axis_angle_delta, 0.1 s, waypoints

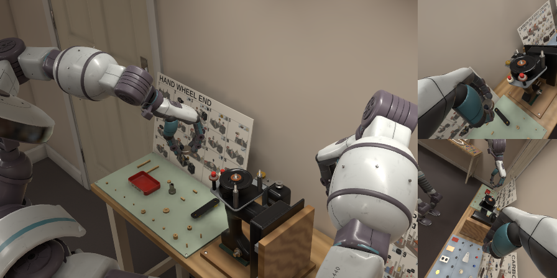R 676 -411 1179, -2 -17 -99, 11 98 -17, 0, tips 21 49 153, 25 66 155, 9 55 85. L 646 98 1079, 1 -2 -100, -94 33 -2, 26, tips 21 -34 153, 34 -81 154, 9 -81 154. Base. Camera -111 -908 1948, 54 63 -56, 75 -67 -4

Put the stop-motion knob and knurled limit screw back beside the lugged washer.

right position: 0.0 0.0 0.0; thumb: 0.0 0.2 -0.1; index: 0.0 -0.3 -0.1; middle: 0.0 0.0 0.0
left position: 0.1 -1.4 4.0; rotation: 0.05 0.02 1.00 9.5; gripper: 1.2; thumb: 0.1 -1.3 -0.3; index: -0.1 0.6 -0.2; middle: 0.0 0.7 -0.2
base: 0.0 0.0 0.0
